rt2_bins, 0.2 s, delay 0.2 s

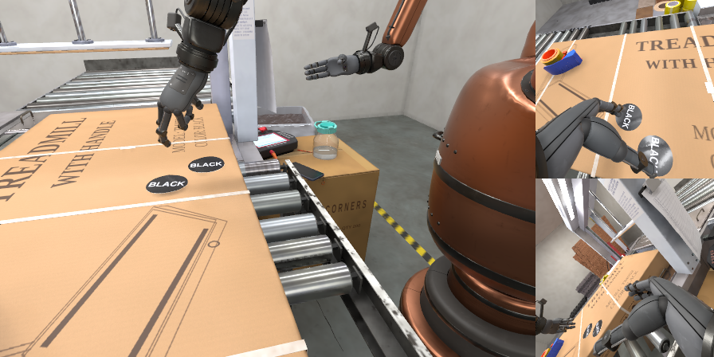R 517 -101 1037, 9 100 2, 96 -8 -26, 81, tips 13 -10 103, 18 89 104, 3 90 105, -11 90 102. L 609 334 985, 35 -43 -83, -8 -90 43, 81, tips 13 11 103, 20 -89 104, 5 -89 105, -8 -34 55. Camera 171 733 1161, 47 -75 -46, -85 -53 -1

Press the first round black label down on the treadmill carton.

0 128 128 128 128 128 128 0 128 128 128 128 128 128 128 128 128 128 128 128 128 128 128 128 128 128 0 128 128 128 128 128 128 128 128 128 128 128 128
